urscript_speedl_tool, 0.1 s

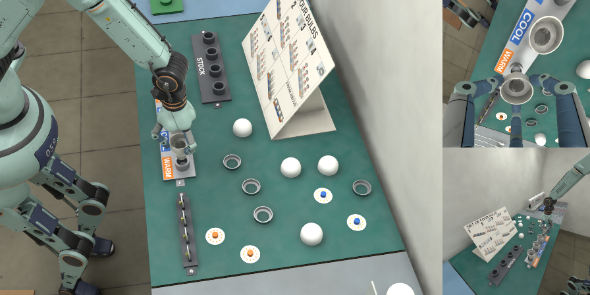R -133 1152 929, 0 100 0, 99 0 15, 50, tips 0 -32 146, 29 17 146, -29 16 146. Base. Camera 1265, -2 78 62, 100 2 0

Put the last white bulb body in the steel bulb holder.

speedl(in_tool([-0.004, -0.004, 0.063, 0.00, 0.00, 0.00]), a=5)
rq_move(192)
set_thumb([0.000, 0.000, 0.000])
set_index([0.000, 0.000, 0.000])
set_middle([0.000, 0.000, 0.000])
set_base([0.000, 0.000, 0.00])
